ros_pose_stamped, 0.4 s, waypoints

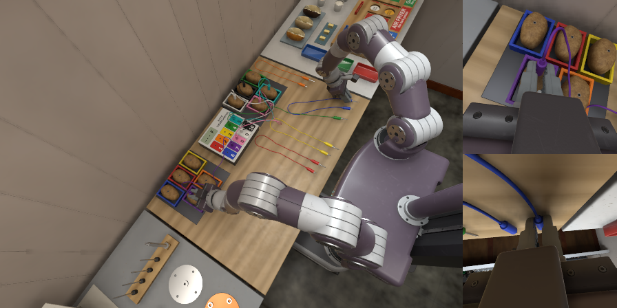R 260 -448 18, -60 -16 -78, 26 -97 0, 12. L 583 304 99, 78 18 -60, 21 -98 -1, 13. Base. Camera 247 344 1017, 30 -26 -92, -83 -54 -12
right_pose: {position: {x: 0.2600, y: -0.4479, z: 0.0182}, orientation: {x: 0.936, y: 0.124, z: -0.327, w: 0.042}}
right_gripper: {position: 0.0115}
left_pose: {position: {x: 0.5833, y: 0.3038, z: 0.0986}, orientation: {x: -0.889, y: -0.093, z: -0.446, w: 0.053}}
left_gripper: {position: 0.0126}
base: {forward: 0.0000, left: 0.0000, turn_left: 0.000}

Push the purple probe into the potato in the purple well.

right_pose: {position: {x: 0.2602, y: -0.4470, z: 0.0164}, orientation: {x: 0.936, y: 0.124, z: -0.327, w: 0.041}}
right_gripper: {position: 0.0000}
left_pose: {position: {x: 0.5783, y: 0.3029, z: 0.0608}, orientation: {x: -0.901, y: -0.095, z: -0.420, w: 0.049}}
left_gripper: {position: 0.0000}
base: {forward: -0.0002, left: -0.0001, turn_left: 0.000}
